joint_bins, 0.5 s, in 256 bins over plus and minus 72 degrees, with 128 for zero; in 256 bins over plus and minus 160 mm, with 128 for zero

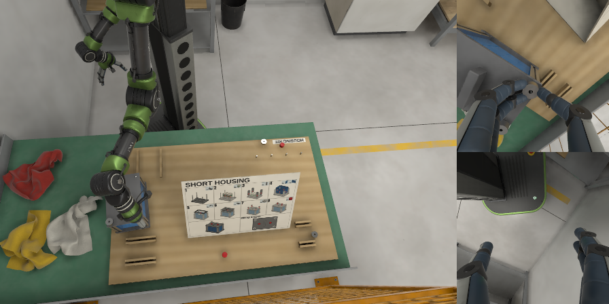R joints 1 -28 84 0 -95 -1, 129 -221 747, 0 0 -100, 100 0 0, 126, tips 0 -75 146, 12 74 147, -12 74 147. L joints 40 14 88 -31 -77 -130, 441 598 1006, 0 0 -100, -1 100 0, 13, tips 0 15 144, 12 -17 146, -12 -14 146. Torso joints 802. Base. Camera 389 927 2075, -31 -27 -91, -76 65 7

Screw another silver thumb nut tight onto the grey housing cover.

128 128 128 128 128 128 255 128 128 128 128 128 128 128 128 128 128 128 128 128 128 128 37 128 148 137 128 111 134 128 112 134 128 128 128 128
